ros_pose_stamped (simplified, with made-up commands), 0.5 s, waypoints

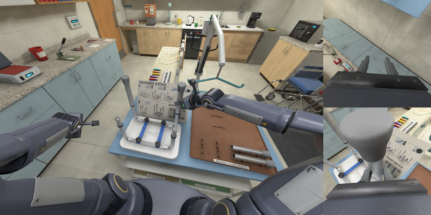R 533 0 298, 53 56 -63, 73 -68 0, 31. L 309 502 241, 40 50 -77, -82 -17 -54, 45. Base. Camera 51 14 728, 69 12 -71, 18 -98 0
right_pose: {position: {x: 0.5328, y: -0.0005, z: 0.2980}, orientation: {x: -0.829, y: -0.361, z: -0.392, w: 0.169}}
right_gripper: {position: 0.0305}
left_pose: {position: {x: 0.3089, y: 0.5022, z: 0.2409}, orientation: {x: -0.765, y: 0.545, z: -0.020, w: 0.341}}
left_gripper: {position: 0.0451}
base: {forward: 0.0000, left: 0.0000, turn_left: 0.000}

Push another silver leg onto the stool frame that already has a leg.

right_pose: {position: {x: 0.5316, y: -0.0016, z: 0.2788}, orientation: {x: -0.832, y: -0.361, z: -0.387, w: 0.168}}
right_gripper: {position: 0.0000}
left_pose: {position: {x: 0.3084, y: 0.5020, z: 0.2409}, orientation: {x: -0.766, y: 0.545, z: -0.020, w: 0.341}}
base: {forward: -0.0001, left: -0.0002, turn_left: 0.000}
